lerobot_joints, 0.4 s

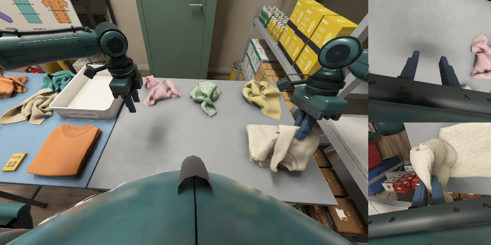R joints 80 64 -79 107 101 -108 -45, 364 -308 1002, -35 0 -94, 94 1 -35, 9. L joints 97 44 -100 101 94 -84 -34, 468 194 990, 0 0 -100, 100 -1 0, 40. Torso joints 429. Base. Head 3 51. Camera 105 4 1351, 63 3 -78, 5 -100 0
{"right_j1.pos": 79.8, "right_j2.pos": 63.6, "right_j3.pos": -78.6, "right_j4.pos": 107.2, "right_j5.pos": 100.9, "right_j6.pos": -108.3, "right_j7.pos": -44.8, "right_grip.pos": 8, "left_j1.pos": 96.7, "left_j2.pos": 44.1, "left_j3.pos": -99.7, "left_j4.pos": 100.9, "left_j5.pos": 93.8, "left_j6.pos": -84.3, "left_j7.pos": -34.2, "left_grip.pos": 36, "t1.pos": 428.9, "forward.pos": 0.0, "left.pos": 0.0, "turn_left.pos": 0.0, "pan.pos": 3.0, "tilt.pos": 51.1}

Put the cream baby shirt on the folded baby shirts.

{"right_j1.pos": 78.2, "right_j2.pos": 59.2, "right_j3.pos": -80.0, "right_j4.pos": 99.5, "right_j5.pos": 100.3, "right_j6.pos": -109.5, "right_j7.pos": -47.9, "right_grip.pos": 4, "left_j1.pos": 96.7, "left_j2.pos": 44.1, "left_j3.pos": -99.7, "left_j4.pos": 100.8, "left_j5.pos": 93.8, "left_j6.pos": -84.3, "left_j7.pos": -34.3, "left_grip.pos": 36, "t1.pos": 428.9, "forward.pos": -0.1, "left.pos": 0.1, "turn_left.pos": 0.0, "pan.pos": 3.0, "tilt.pos": 51.1}
